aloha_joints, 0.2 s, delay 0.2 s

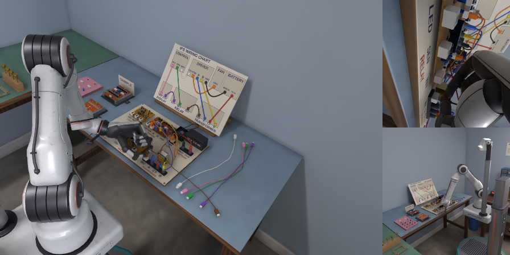R joints -48 33 126 -101 90 56, 462 81 867, -1 -92 -40, 100 -1 -2, 0, tips 25 52 154, 26 81 156, 9 65 89, -14 62 79, -31 60 72. Torso joints 502. Base. Camera -66 -474 1719, 62 42 -66, 63 -77 11
[-0.846, 0.583, 2.195, -1.755, 1.566, 0.982, 0.00, 0.025, 0.052, 0.154, 0.026, 0.081, 0.156, 0.009, 0.065, 0.089, -0.014, 0.062, 0.079, -0.031, 0.060, 0.072, 0.502, 0.000, 0.000, 0.000]

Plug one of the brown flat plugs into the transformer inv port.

[-0.855, 0.605, 2.205, -1.783, 1.588, 1.042, 0.00, 0.029, 0.077, 0.140, 0.031, 0.055, 0.140, 0.009, 0.064, 0.090, -0.014, 0.061, 0.080, -0.030, 0.059, 0.073, 0.502, 0.000, 0.000, 0.000]
